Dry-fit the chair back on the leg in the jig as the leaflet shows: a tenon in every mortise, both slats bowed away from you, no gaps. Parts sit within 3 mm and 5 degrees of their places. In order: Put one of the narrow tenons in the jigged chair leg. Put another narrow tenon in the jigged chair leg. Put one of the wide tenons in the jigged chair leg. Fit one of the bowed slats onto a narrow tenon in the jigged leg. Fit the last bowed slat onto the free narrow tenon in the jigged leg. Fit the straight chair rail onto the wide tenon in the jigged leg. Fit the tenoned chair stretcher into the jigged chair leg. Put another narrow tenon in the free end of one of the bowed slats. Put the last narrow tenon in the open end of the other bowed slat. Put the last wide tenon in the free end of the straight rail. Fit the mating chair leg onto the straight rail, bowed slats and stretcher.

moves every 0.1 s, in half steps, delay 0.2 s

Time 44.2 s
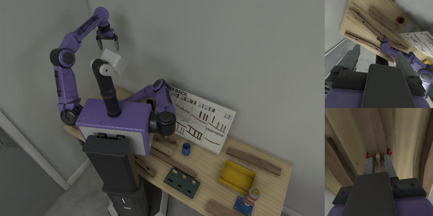C549 R427831495499600500447500415028e493724482 L412693538500600500599500486094e376654464

R627440449489504488500
R642446440485506485500
R648448438485512481500
R649450436483520479500
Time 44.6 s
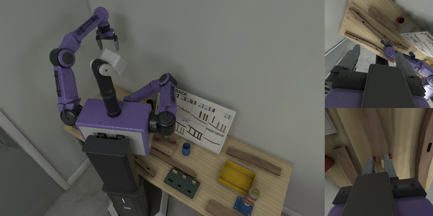C549 R440819491502600498446500416028e505713483 L412693538500600500599500486094e376654464

R650452434482532474500
R652454433483544472500e583442455
R651454435486554467500e579444450
R651454435487560465500e574448444
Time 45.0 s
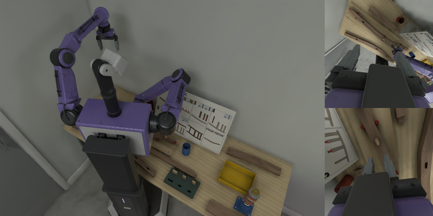C549 R468809479514598487435499424028e526700476 L412693538500600500599500486094e376654464

R650454434490562462500e574452438
R648454434492562460505
R645456437497562460500
R642456440499562458508
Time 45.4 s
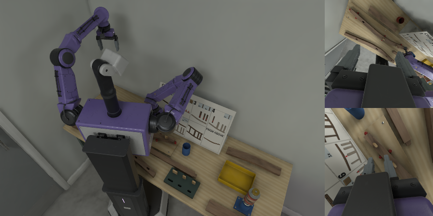C549 R494802468526593474414510450028e540691465 L412693538500600500599500486094e376654464

R643458443504564457500
R645458443507564454505
R649458444511564455500
R649458444515562454505e530452400
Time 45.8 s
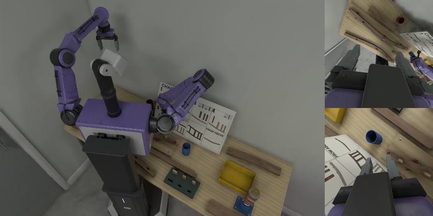C549 R516795459534587464406528480037e548685454 L412693538500600500599500486094e376654464

R648460446519562455500e519450397
R648462448523560457504e507450400
R649464451526560460500e493448407
R650464453529558463505e467434433
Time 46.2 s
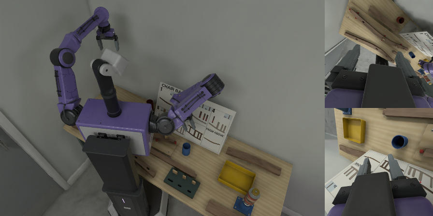C549 R541788450540581458416551518047e555678435 L413693538500600500599500486094e376654464

R650466455533556466500e444428461
R649468459534554468505e435432488
R650468463537554471500e439446503
R653470466541554472505e453462514
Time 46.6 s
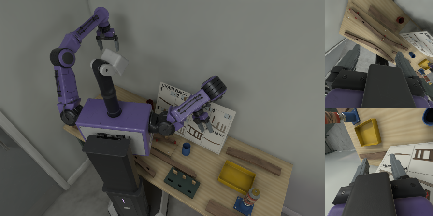C549 R569782441542580457444560557061e548665422 L413693538500600500599500486094e376654464

R657474467543554475500e471480521
R659482468541552478504e493500525
R660496470542552483500e518522526
R660514472542550485505e540544526
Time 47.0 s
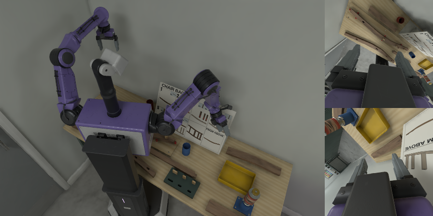C549 R594778435541583463475549583070e543660424 L412693538500600500599500486094e376654464

R651544474540550484500e563566520
R640572475537550486500e581588500
R616602479536548489500e589608486
R593624481534546491500e583618478
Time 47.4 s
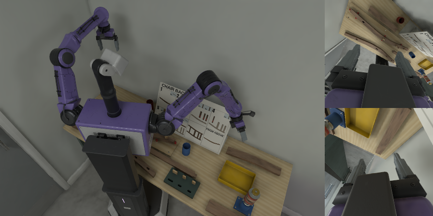C549 R617781431537588470502531595075e549667427 L412693538500600500599500486094e376654464

R566640487529544492500
R544644492527540493500
R526640495523534494500
R514626496518528495500
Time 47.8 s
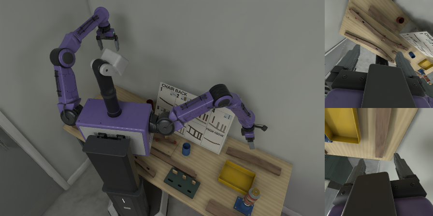C549 R635804428534592479533510594075e566692423 L413693538500600500599500486094e376654464

R508592494
R504554495
R503524497
R501508498501502498500
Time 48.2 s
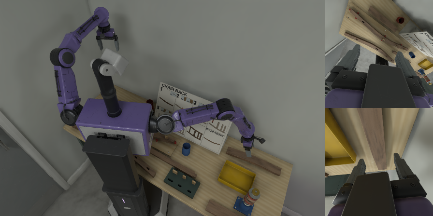C549 R638824428532593482547501588075e570708420 L413693538500600500599500486094e376654464

hold
hold
hold
R501524498
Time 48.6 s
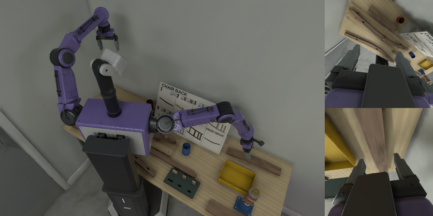C549 R638826427533593482548500588075e571709420 L412693538500600500599500486094e376654464

R501546498500498500500
R500556494
R501550496
R502544499
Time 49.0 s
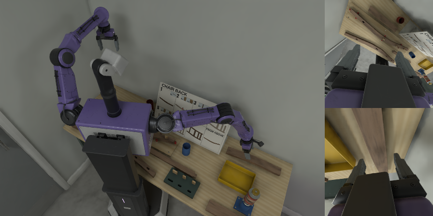C549 R638831427533593482547500588075e571715419 L412693538500600500599500486094e376654464

R501542498
R500540500
R500540500
R500528500
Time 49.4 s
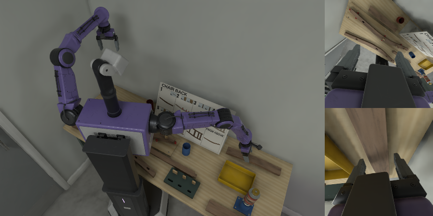C549 R638838427533593482547500588075e571721419 L413693538500600500599500486094e376654464

hold
hold
hold
R498500499500500500460
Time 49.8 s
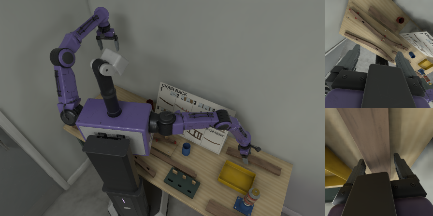C549 R638843427533593482547500588075e570726421 L413693538500600500599500486094e376654464

R498500499500500500460
R500500500500500500460
R500500500500500500490
R500500500500500500490
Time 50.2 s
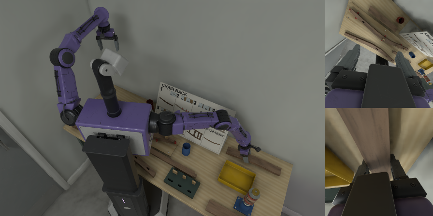C549 R638843427533593482547500588054e570726421 L412693538500600500599500486094e376654464

R500500500500500500490
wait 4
R500492500 L500502494
R500482500 L499504483
R502462501 L497506468500498500500
R500442500e507444481 L494506455502496501500
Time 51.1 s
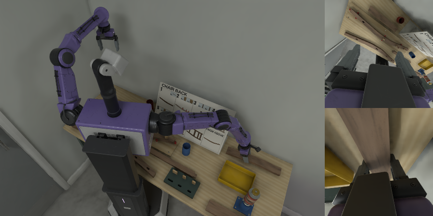C549 R638843427533593482547500588054e571725421 L413694538500600500599500486094e375654463

R496424501498502499500e502428492 L492510442502496501500e484478468
R494412498496502501500e498418506 L490512433502494501500
R495392495489502501500e489404524 L491516423502494501496e455484437
R493366488481498503500 L490518410502492501500e423494449
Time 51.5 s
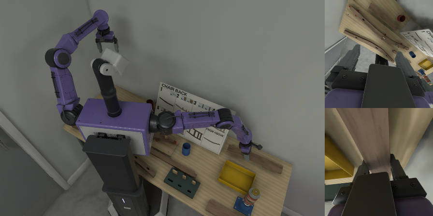C549 R638833427533593482547500588054e571714419 L412695530499600501599501488094e371650455

R485346481471494506500 L490520402502492501500e394514472
R472340473464488509500 L487520399502490501500e380532491
R457344467459484513500 L487518399502490501497e388540499
R441350460456480517500 L489518399502490501507e402544499
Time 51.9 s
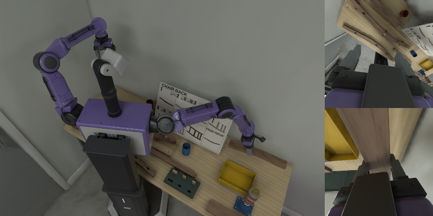C549 R636812425531591473545511589054e567694424 L411698514499600502600502493090e355651449

R423366455453478520500 L495520399502490501500e419542500
R404384450452476524500 L500522398504488501500e434538498
R385406459453476528500 L508522398502488501496e451530497
R365424476452476530500 L516524401502488501500e469520498
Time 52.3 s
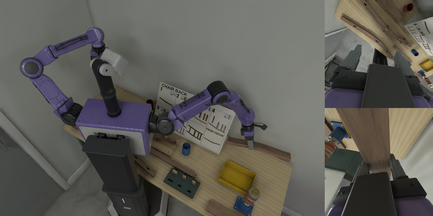C549 R627790420527586457534534588054e559679428 L410701499498600504600502498087e343656448

R353442498451476534500 L529524406502490501500e489508503
R346454517452476538500 L545526415502490501500e508500515
R346464529453478541500 L564526429501492502497e531492532
R348472536457478542500 L580526446499494502500e553486548
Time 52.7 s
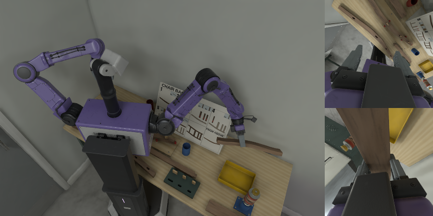C549 R602775415520574436510564576054e542665438 L413706480497600507600503505083e337660448

R349478541458478544500 L591524463500496500500e572484562
R348480544462478547500 L599520482e584490571
R348482551463478550500 L604520494501498498500e595492568
R350484553467480549500 L606520501501500498500e601490554
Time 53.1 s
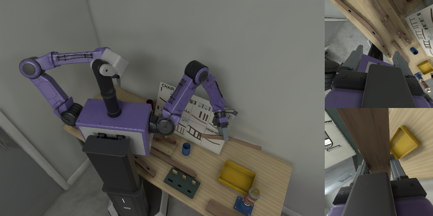C549 R580770420514562423486578561054e534663444 L424710471495600509600504509080e344658454

R351488556473480551500 L603524502e601490539
R351492558481478551500 L597530502501500498500e598494530
R348494559487476553500 L576536503e576500524
R347496563492474552500 L547536503e548506520
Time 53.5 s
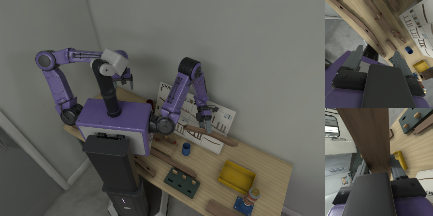C549 R551767430508549413453579540054e526663451 L444714471495599509599504510080e365655464

R349496565494474550500 L520532504
R351496564495476548500 L505522504
R351496564495476546500 L499514504
R349498563495476546500e477532545
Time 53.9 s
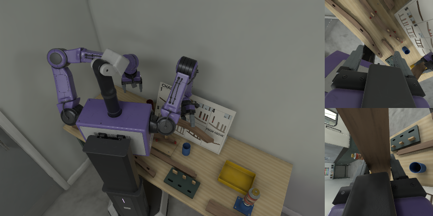C549 R526767441508547412426562527054e523665455 L452720471495599509599504510080e371656467

R351500564495476546500e469538551
R352500562495478546500e464542552
R351498564496480545500e458548555 L500500500
R349498563494480542500e449552554
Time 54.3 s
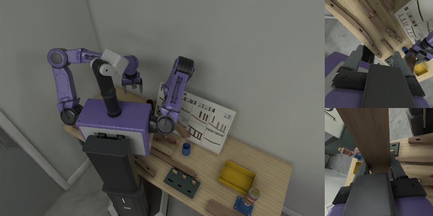C549 R505766451508547412411543515054e520669460 L452721472496599509599504510080e371656467

R347498565495480540500e441556554
R345498564495482538500e431560551
R348498561496484536500
R357498557497486532500
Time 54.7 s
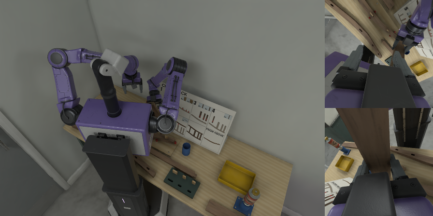C549 R477766464508547412402518500054e509679472 L452721472496599509599503510080e371656467

R381498545496488528500
R412498531496492520500
R445498518
R471498506498498506500
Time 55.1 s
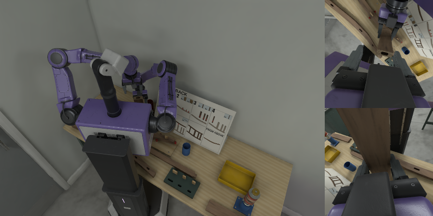C549 R455766474508547412400500491054e498689477 L452721472496599509599503510080e371656467

hold
hold
R496500499499500502500
hold
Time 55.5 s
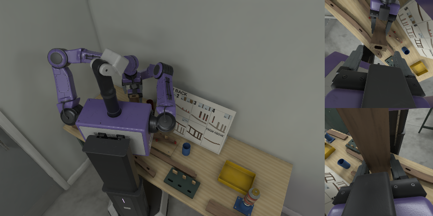C549 R450766476508547412401497490054e496691478 L452721472496599509599503510080e371656467

L498502499
L498518499
L496536499
L496546499501500498500
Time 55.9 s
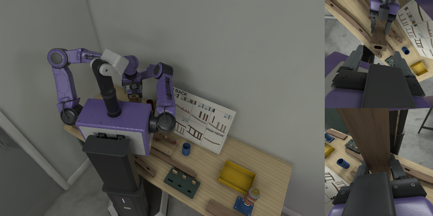C549 R450766476507547412401497490054e496691478 L452721472496599509599503510080e371656467

L498546501e501512517
L498540501e501512517
L498536501e504510516
L498534501e505508512
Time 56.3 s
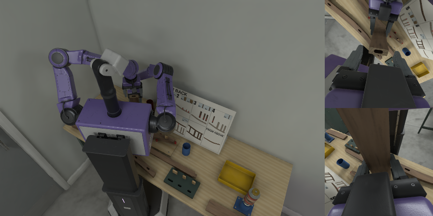C549 R450766476507547412401496490054e496691478 L451730472496599510599503510080e371658470

L499532502e505508512
L500522500e504506507
Le503504505
hold
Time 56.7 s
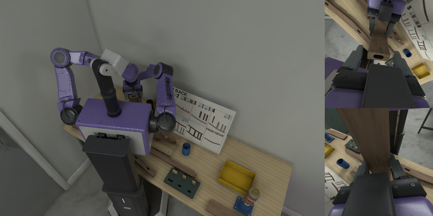C549 R450766476507547412401496490054e496691478 L451735472496599510599503510080e372659472

hold
L500500500
L500500500500500500460
L500500500500500500460
L500500500500500500460
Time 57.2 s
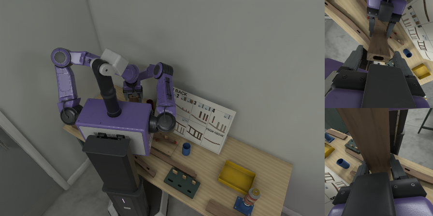C549 R450766476507547412401496490054e496691478 L451735472497599510599503510072e372660472

L500500500500500500490
L500500500500500500490
L500500500500500500490
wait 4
R501498498500500500526
hold
hold
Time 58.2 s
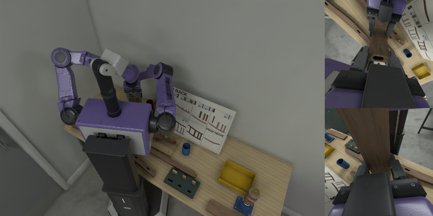C549 R450766476507547412401496490054e496691478 L451736473496599509599503510054e372660472

hold
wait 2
R498492514
R497480541
R495468561
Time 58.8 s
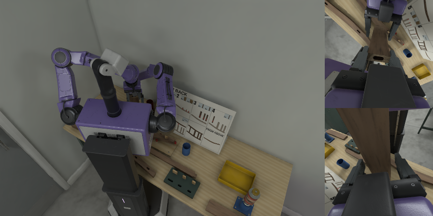C549 R450766476507547412401496490080e496691478 L451736473496600509599503510054e372660472

R495464569
R502468559501498502500 L502498501
R516476540506494508500 L506496502500502500500
R540480528514484518500 L515496506500506500500
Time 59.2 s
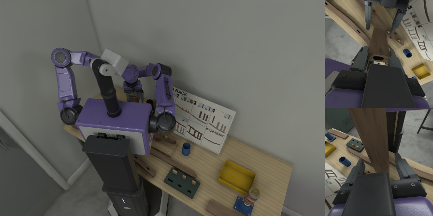C549 R449760486507547412401496490080e492693479 L451736473496600509599503510054e372660472

R567478529523472529500e540452482 L526494511498510499500
R590474536532458540500 L536492519498516501500
R604470544538446548500 L547490526496524501500
R609470548542434551500 L554488530494530500500
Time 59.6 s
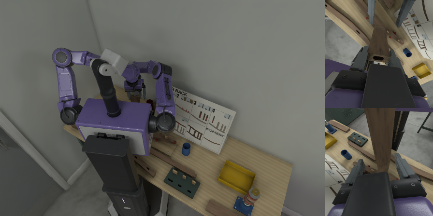C549 R455757491509554416402488482080e496690478 L453735474497600509600502507054e374660473

R609472549544426550500 L561486534492534500500e545534533
R607478549543422545500 L561488534492536498500
R604482550543418539500 L561494534492536498500
R606484551541414532500 L554510530492534498500
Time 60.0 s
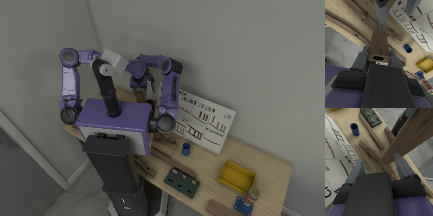C549 R475752500518578440427470439080e514676469 L463733479497600505599503488054e383666479

R610488552539410525500 L540532522492530498500
R612490552536414519500 L524542511494522498500e521540529
R608492551532422511500 L510538503
R592492543526436505500 L502524501500504500500
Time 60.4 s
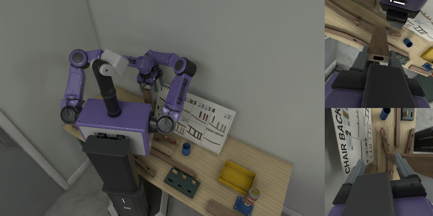C549 R494750509523593472473478406080e530671458 L472736484500600500595501468054e389673484

R570494532518454501500 L498514499
R545496519510472501500 L498508499
R522498510
hold
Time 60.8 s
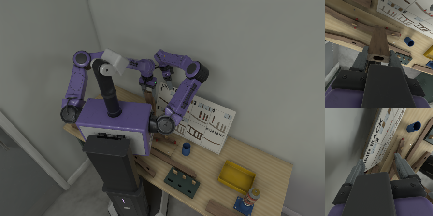C549 R509748516525597495510492401080e539671450 L473741484500600500594500465054e389675486

R502500501501500498500
hold
hold
hold
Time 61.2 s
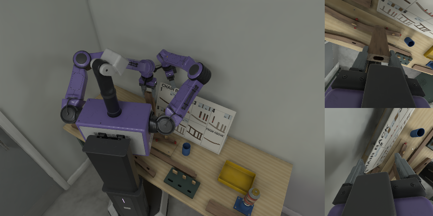C549 R511748517526597497513494401080e540671450 L473741485500600500594500465054e390675486

hold
L497502489
L494506477
L490508468
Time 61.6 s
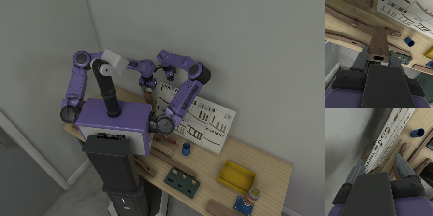C549 R511748517526597497513494401080e540671450 L473741484500600500594500465054e390675485

L491508466
L491508464
L491508466e498498499
L494506477
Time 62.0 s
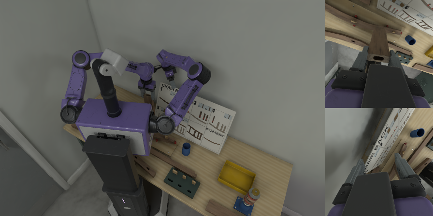C549 R511748516526597497513494401080e540671450 L471743479500600500594500465054e389673485

hold
hold
hold
hold
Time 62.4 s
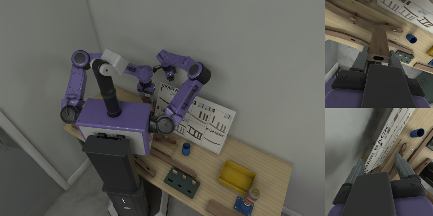C549 R511748517526597497513494401080e540671450 L470744476500600500594500465054e389674485

L499498498
hold
L499502498
L500506500
L500512500
L500512500
